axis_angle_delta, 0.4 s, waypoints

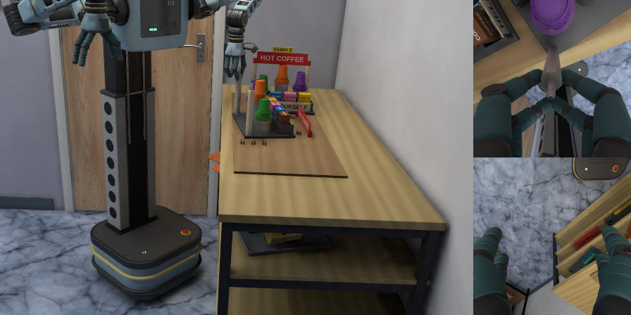R 318 -412 308, 0 0 -100, 0 100 0, 112, tips 19 -66 131, 19 66 131, -19 66 131, -19 -66 131. L 330 191 177, -1 3 -100, 31 -95 -3, 16, tips 19 16 130, 19 -17 131, -19 -5 127, -19 6 127. Base. Camera 1597 -1225 619, -61 70 -39, 74 67 6

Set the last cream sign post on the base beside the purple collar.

right position: 0.0 0.0 0.0; rotation: -1.00 0.09 0.01 0.1; thumb: 0.0 0.0 0.0; index: 0.0 0.0 0.0; middle: 0.0 0.0 0.0; ring: 0.0 0.0 0.0
left position: 0.4 1.8 -0.1; rotation: 0.00 0.00 -1.00 59.3; gripper: 0.2; thumb: 0.0 -1.5 -0.7; index: 0.0 2.5 -1.1; middle: 0.0 1.3 -0.7; ring: 0.0 -1.3 -0.7
base: 0.0 0.0 0.0
